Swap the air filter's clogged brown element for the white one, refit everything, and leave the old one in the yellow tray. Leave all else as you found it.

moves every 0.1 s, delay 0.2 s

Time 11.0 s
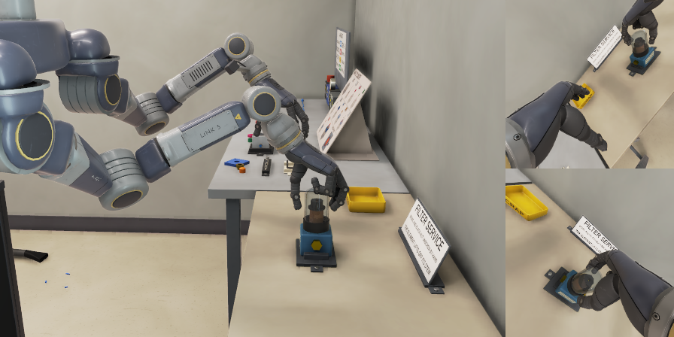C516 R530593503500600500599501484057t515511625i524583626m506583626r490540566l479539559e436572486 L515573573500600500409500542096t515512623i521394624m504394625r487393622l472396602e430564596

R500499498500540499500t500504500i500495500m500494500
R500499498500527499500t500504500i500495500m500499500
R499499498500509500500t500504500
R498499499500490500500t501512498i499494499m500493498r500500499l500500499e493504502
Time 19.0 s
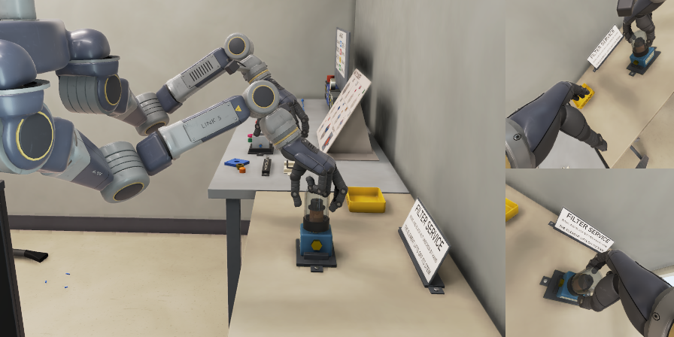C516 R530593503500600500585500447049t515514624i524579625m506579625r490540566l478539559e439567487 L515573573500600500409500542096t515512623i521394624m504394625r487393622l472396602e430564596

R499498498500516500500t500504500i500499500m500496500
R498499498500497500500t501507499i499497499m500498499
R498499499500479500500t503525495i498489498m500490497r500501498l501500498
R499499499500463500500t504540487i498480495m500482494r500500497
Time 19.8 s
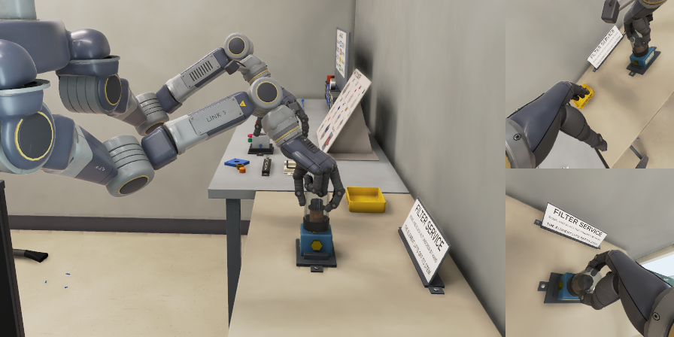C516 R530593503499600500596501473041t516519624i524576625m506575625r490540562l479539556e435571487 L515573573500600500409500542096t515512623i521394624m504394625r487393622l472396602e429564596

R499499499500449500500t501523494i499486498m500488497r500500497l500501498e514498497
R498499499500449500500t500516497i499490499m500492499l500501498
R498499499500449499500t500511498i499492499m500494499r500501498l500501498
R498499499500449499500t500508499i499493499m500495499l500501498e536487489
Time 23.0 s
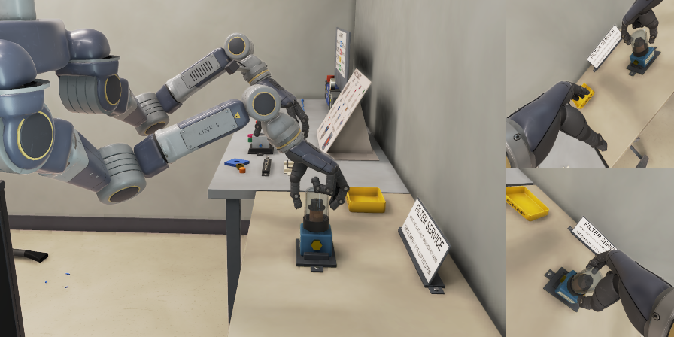C516 R530593503500600500599500486056t515511624i524582625m506582625r490540566l478539559e435570487 L515573573500600500409500542096t515512623i521394624m504394625r487393622l472396602e430564596

R499498498500542500500t500505500i500495500m500495500
R499499498500529500500t500504500i500495500m500496500
R499499499500510500500t501502500i500499500m500499500
R499499499500492500500t503520496i499491498m499491497r500500498l501500499e494502502
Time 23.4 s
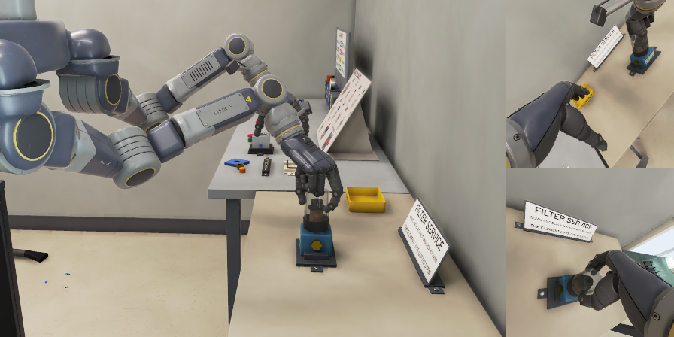C516 R531592503500600500570500428046t514516624i524577625m506576625r490540566l478539559e444562487 L515573573500600500409500542096t515512623i521394624m504394625r487393622l472396602e429564596

R498499499500473500500t505537489i498483496m499484495r500500497l501500497
R499499499500459500500t505543484i498479495m499481493r500500497
R499499499501451500500t504539486i498480495m500483494r500500497l501500497
R499499499501449500500t503536488r500500497
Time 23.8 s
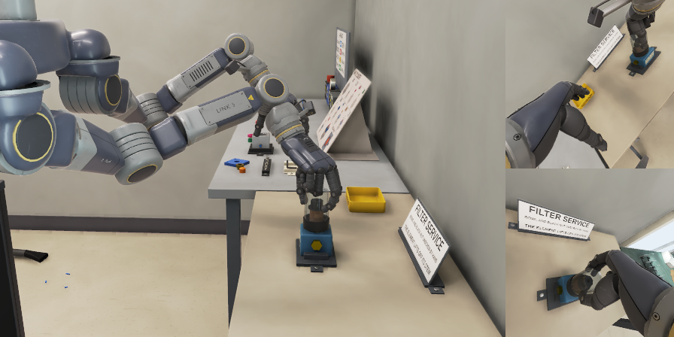C516 R530592503500600500583500445042t515519624i524576625m506575625r490540563l479539557e438567488 L515573573500600500409500542096t515512623i521394624m504394625r487393622l472396602e429564596

R499499499500449499500t502531491i498483497m500485496r500500497l500500498e495507498
R499499500500450499500t501523495i499487498m500488498r500500497l500500498
R498499500500450499500t500517497i499490499m500492499l500500498
R498499499500449500500t500511498i499492499m501494499r500501498l500501498
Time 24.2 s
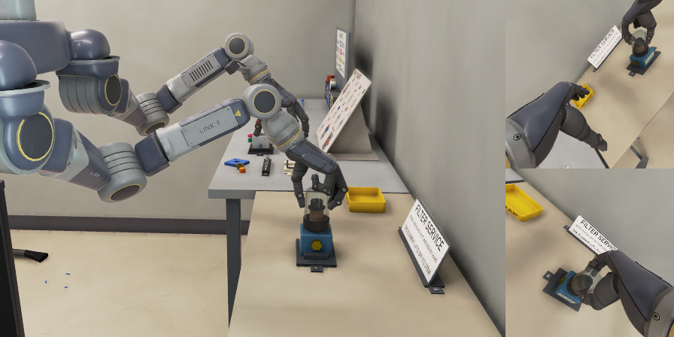C516 R531592503500600501597500525042t515519624i524576625m505575625r490540560l479539554e435571486 L515573573500600500409500542096t515512623i521394624m504394625r487393622l472396602e430564596

R498499499500449500500t500508499i500494499m501495499r500501498l500501498e533489491
R498499500500449500500t500507499m501495499
R497499499500449500500t500510498i499492499m500494498r499501499l500501499
R497499499500449500500t501517497i499490499m500491498r499502500e543481481
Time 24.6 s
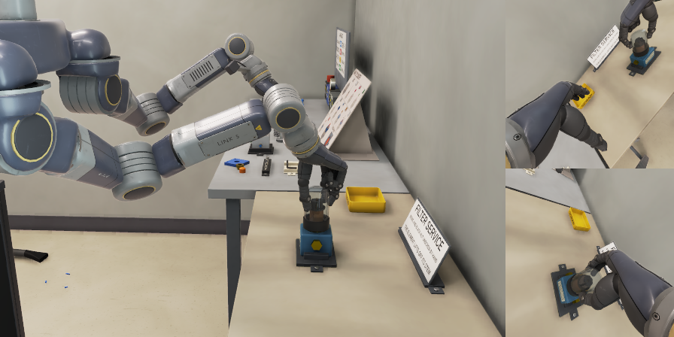C516 R531592503500600500561500579043t515518624i524577625m506576626r491541557l479540552e448568482 L516573573500600500409500541096t515512623i521394624m504394625r487393622l472396602e429564596

R497499499500449500500t502521496i499488498m500489497
R497499499500450501500t502523495i499487498m500488497r500501499l500501500
R497499498500459501500t501511498i499494499m500495498r500500499
R497499497500471500500t501500500i500501500m500501500r500499500l500499500
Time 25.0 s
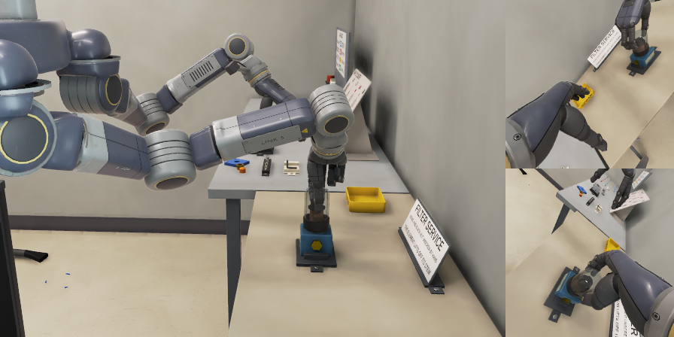C516 R531592503501600500490500600042t514518624i524576626m506575625r490542557l478541551e466559473 L515574573500600500409500541096t515512623i521394624m504394625r487393622l472396602e429564596

R497499497500488500500t500498500i500502500m500502500l500499500
R497499498500507500500t500497500i500503500m500503500
R497499498499526500500t500496500i500504500m500504500e480515518
R498500499499540501500t501496500i500504500m500505500r500500502l501500501
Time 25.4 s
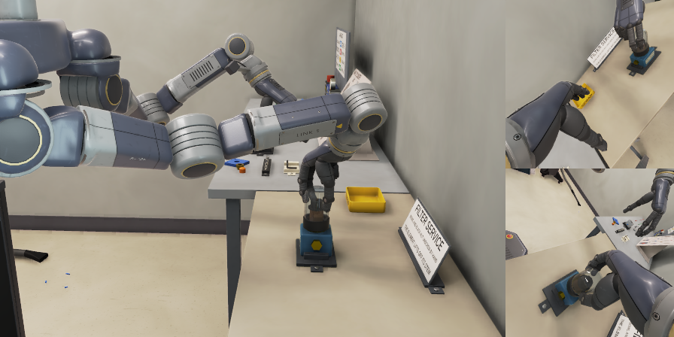C516 R531592503500600501463499593048t513516624i524578626m506578625r490541557l478541551e471556469 L515573573500600500409500541096t515512623i521394624m504394625r487393622l472396602e429564596

R499501499500547501500m500503500r500500504l501499503e462521525
R499500499500552500500t501498500r500499503
R499499498499554500500t501499500r500499506l501499505
R499499498499555500500e457516517
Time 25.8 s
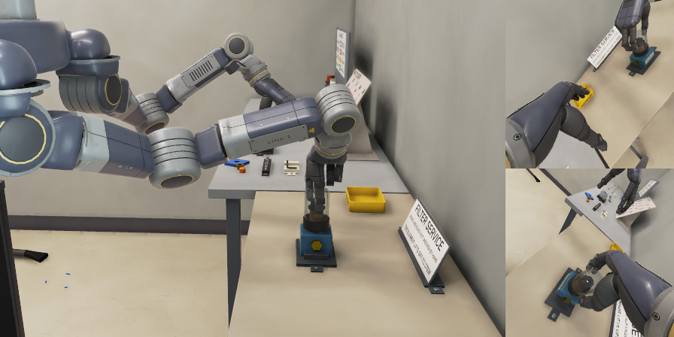C516 R531592503499600501529500596055t514512624i524582626m506582625r490541560l478540554e455565480 L515573573500600500409500542096t515512623i521394624m504394625r487393622l472396602e429564596

R499499499500555500500r500500504l500500504
R499499499500554499500r500500502l500500502
R499499500499553499500l500500502
R499499500499551500500e485496507
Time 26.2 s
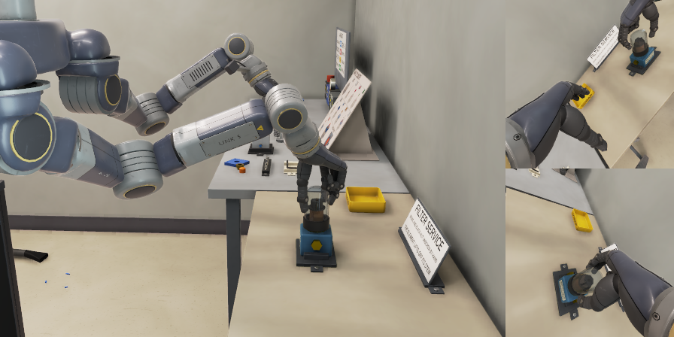C516 R530592503499600501585500553056t515511624i524582626m506582625r490540565l479539558e438571485 L515573573500600500409500542096t515512623i521394624m504394625r487393622l472396602e429564596

R500499500499551500500t500504500i500496500m500496500e494486508
R500499500499551500500t500505500i500495500m500495500
R499499500499551500500t500505500i500495500m500495500
R499499499500542499500t500504500i500495500m500495500
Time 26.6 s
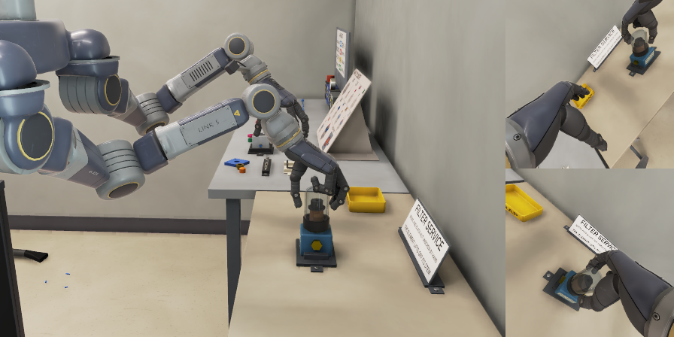C516 R530592503499600500595501469050t515514624i524579626m506579625r490540566l479539560e435568488 L515573573500600500409500542096t515512623i521394624m504394625r487393622l472396602e429564596

R500498498500528499500t500504500i500499500m501500500
R499498498500507500500t501514498i499493499m500494498r500500499l500500499
R499499499500487500500t503531492i498485497m500486495r500500497l501500497e492504502
R499499499500468500500t505544484i498478494m499479493
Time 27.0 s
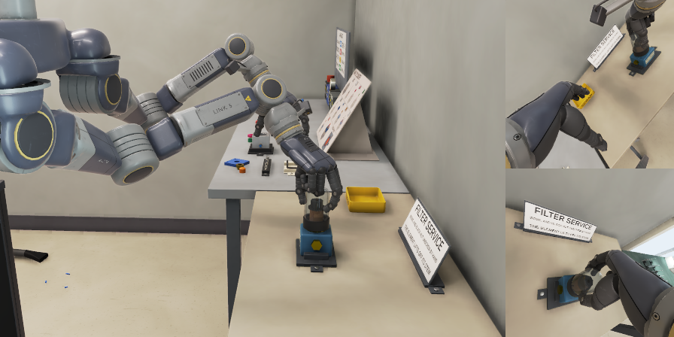C516 R531592503500600500574500433046t514516624i524577626m506577626r490540566l479539560e441563488 L515574573500600500409500542096t515512623i521394624m504394625r487393622l472396602e429564596

R499499499501454500500t504539486i498480495m499483494r500500497l501501497
R499499498500448500500t504536489m500483495r500500497e495527488
R499499499500447499500t503531491i498483496m500485496r500500497l500500498e508526484
R499499499500446500500t502522495i499487498m500489498r500500497l500500498
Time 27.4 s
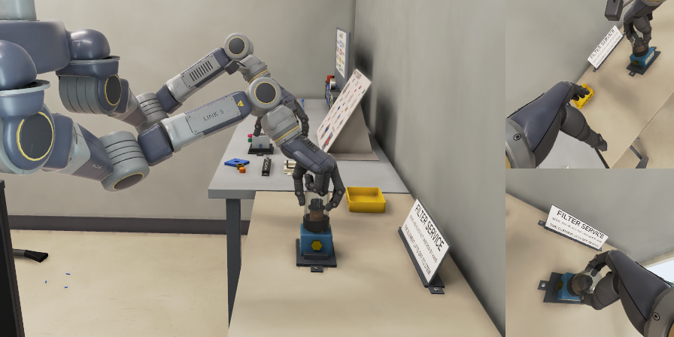C516 R531592503500600500599500488041t515519624i524576625m506575625r490540562l479540556e435571487 L515573573500600500409500542096t515512623i521394624m504394625r487393622l472396602e430564596

R498499499500445500500t501516497i499490499m500492499l500500498
R498499500500444500500t500511498i499492499m500494499r500501497l500501498
R498499500500444500500t500508499i499494499m500495499l500501498e537487489
R498499499500444500500t500507499m500496499e541480488
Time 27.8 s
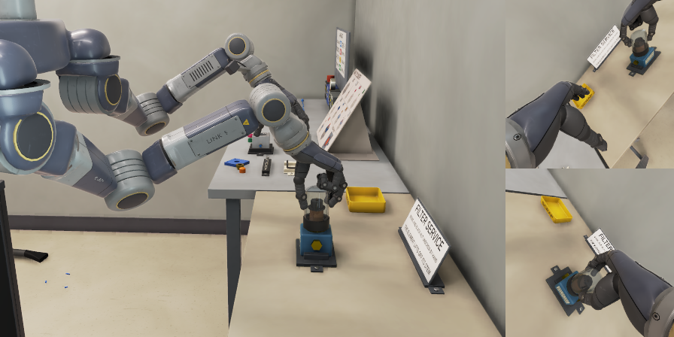C516 R531592503500600500583500555043t515519624i524577626m506576625r490540559l479540553e443574482 L515573573500600500409500542096t515512623i521394624m504394625r487393622l472396602e429564596

R497499499501444500500t501511499i500493499m500494499r500502499l500501499e544475485
R497499499501445501500t501517497i500490499m500492498
R497499498500448501500t502524495i499486498m500488497
R497499498500456500500t501513498i499493499m500494499
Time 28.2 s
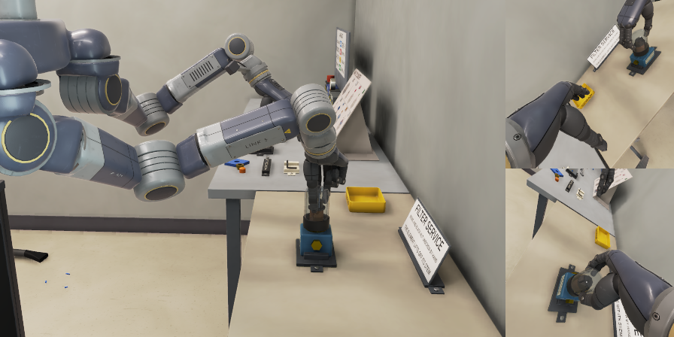C516 R531592503500600500515500599043t514517624i524576625m506575625r490542557l478542552e461564475 L515573573500600500409500541096t515512623i521394624m504394625r487393622l472396602e429564596

R497499498500467500500t500501500i499500500m500499500r500499500
R497499497500479501500t500498500i500502500m500502500
R497499497500490501500t501497500i500503500m500503500
Rt501496500i500504500m500504500
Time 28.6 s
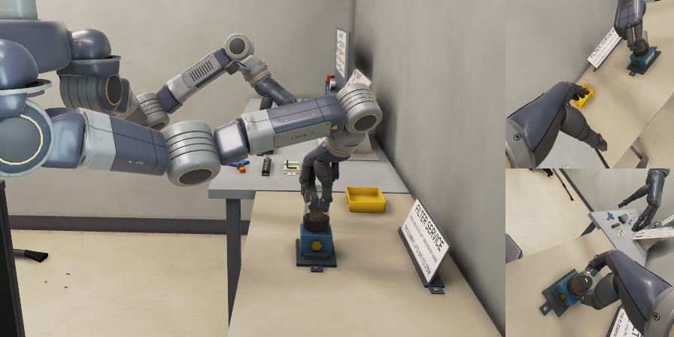C516 R531592503500600500458500591045t514517625i523577626m506576626r490542557l478542552e473555466 L515573573500600500409500541096t515512623i521394624m504394625r487393622l472396602e429564596

Rt501495500i500505500m500505500r500499502l500499501
Ri500503500r500500504l500500503
R499500499500502500500r500499503l501498505
R499499499500509500500m501501500r500499506l500499503e492505507
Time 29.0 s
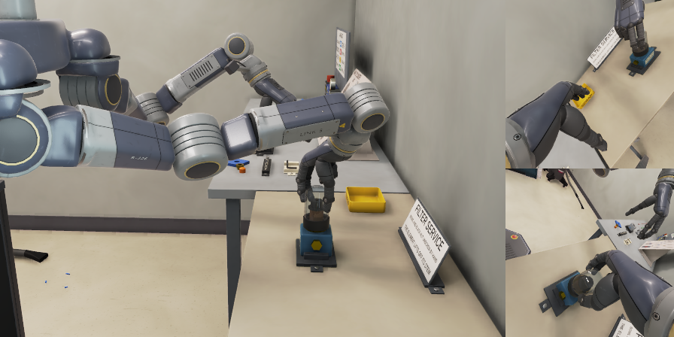C516 R531592503499600500454499589055t515512625i524582626m506581626r491541558l478541552e474554466 L515573573500600500409500542096t515512623i521394624m504394625r487393622l472396602e429564596

R498499499500519500500l501498503
R498500500499532500500r499500504l501499503
R498500500499543500500t500501500e465525524
R498499499500550500500r500500501l500500502
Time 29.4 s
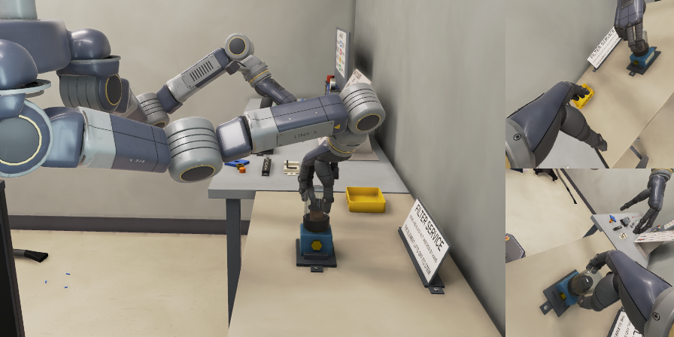C516 R531592503499600500473499596057t515511625i524583626m506583626r491540564l479539557e467560471 L515573573500600500409500542096t515512623i521394624m504394625r487393622l472396602e429564596

R498499498500553500500r500500501
R499499498500554500500e457519518
R499499499500555500500
R499499499499556500500
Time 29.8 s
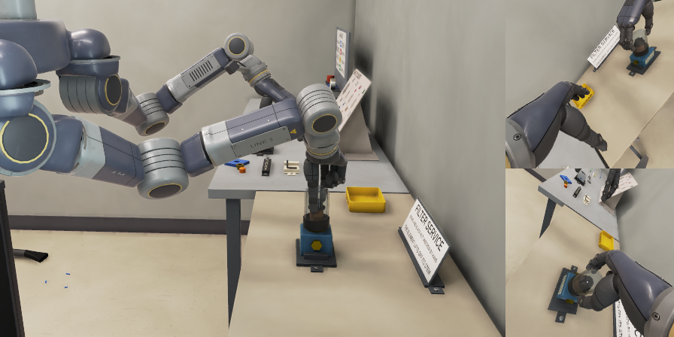C516 R530592503499600500546500589056t515511625i524583626m507583626r490540566l479539559e449570481 L515573573500600500409500542096t515512623i521394624m504394625r487393622l472396602e429564596

R499499499499555500500e470505510
R500499499500554499500
R500499500500553499500m500499500
R500499500499553500500t500505500i500496500m500494500
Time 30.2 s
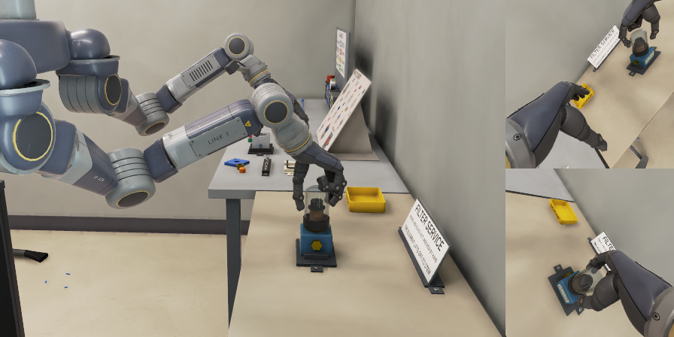C516 R530592503499600501597501526056t515511625i524583626m507583626r490540566l479539560e436573485 L515573573500600500409500542096t515512623i521394624m504394625r487393622l472396602e429564596

R499499500499553501500
R500498499499547500500i500495500m500494500
R500498499500534499500t500504500i500495500m500499500
Rt500504500i500494500
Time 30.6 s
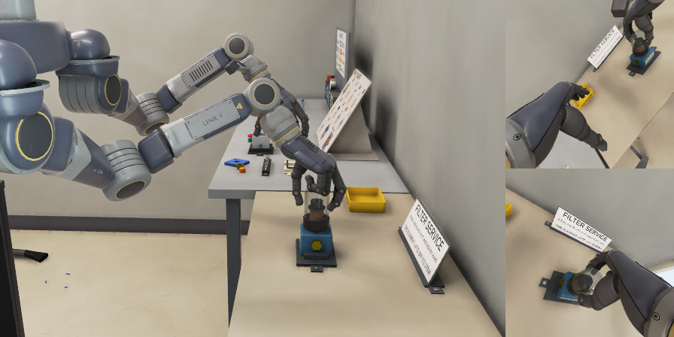C516 R530592503500600500587500451048t515515625i524579626m507578626r490540566l479539560e440567487 L515573573500600500409500542096t515512623i521394624m504394625r487393622l472396602e430564596

R498499498500495500500t501508499i500496499m500495498e497500501
R498499498500475500500t503526494i499488497m499486496r500500498l500500498e486511501
R498499499500459500500t504541486i498480495m499479493r500500497l501500497
R499499499500450500500t504544483i498477494m499479492r500500497
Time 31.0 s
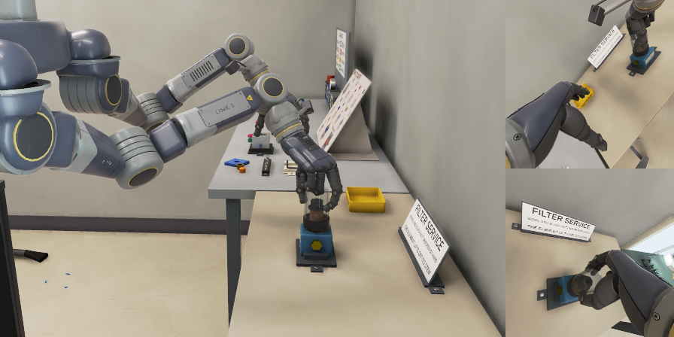C516 R531592503500600500581500441044t516517625i524577626m506575625r490540566l479539559e439567487 L515573573500600500409500542096t515512623i521394624m504394625r487393622l472396602e429564596

R499499499500448500500t503542484i497476494m500477492r500500497l501501497e498519491
R499498499501447499500t502537487i497478495m500480494r500500497
R499498499501445500500t501532490i498481496m500482495r500500497l500500498
R498498499500444500500t500525493i498485497m500485496r500500497l500500498
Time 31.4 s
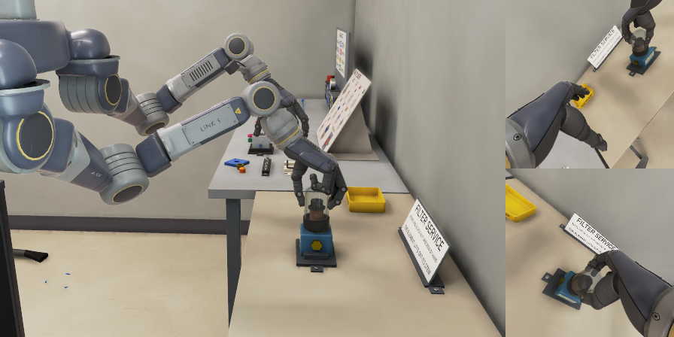C516 R531592503500600500600500509041t516520624i524576625m506575625r490540562l479540556e437574484 L515573573500600500409500542096t515512623i521394624m504394625r487393622l472396602e429564596

R498498499500444499500t499518496i499489498m501489497l500500498
R498498499501444500500t499512498i499491499m501491498r500501497l500501498
R498498499500444501500t499510498i499493499m501493498l500501498e545477484
R498498499500445500500t500511498i499492499
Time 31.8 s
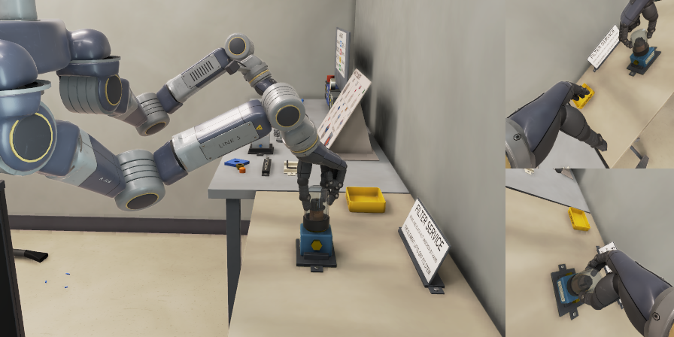C516 R531592503500600500560500580042t515518624i524576625m506575625r490540559l479540553e450572479 L515573573500600500409500542096t515512623i521394624m504394625r487393622l472396602e429564596

R497498498501447500500t501516497i498490499m500490498r500502499l500501499
R497498498500452501500t502526494i498486497m500487496
R497498498500462501500t503531491i498484496m499484495
R498498497500474500500t503530492i498485497r499501499
